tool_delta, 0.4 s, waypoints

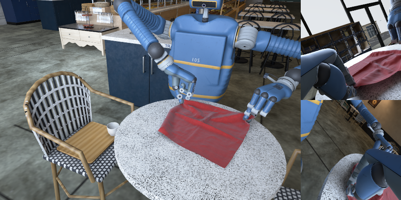R 191 559 1037, 5 99 -14, 99 -7 -10, 0, tips 25 63 198, 30 87 200, 11 72 101, -19 69 90. L 477 551 853, -47 86 -21, 64 50 58, 0, tips 25 -58 199, 35 -79 199, 11 -72 101, -18 -69 90. Camera 1345, 0 48 88, 100 -1 0

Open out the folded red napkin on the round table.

R496497477486498507500t503513496i502490496m500500500r500500500 L506486482499500499500t503471490i500522490m500500500r500500500
